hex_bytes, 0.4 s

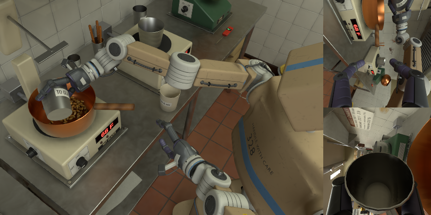R -303 633 542, -73 19 -66, 4 97 24, 42, tips 0 -31 145, 0 28 145. L 45 673 476, -50 27 82, -17 -96 22, 60, tips 0 38 146, 0 -38 147. Camera 961, 5 76 65, 100 -7 0

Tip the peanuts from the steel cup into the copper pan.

7AE8376746B97D1391C9C8008008008008008008037FF7FD80080080085D800800800800800800
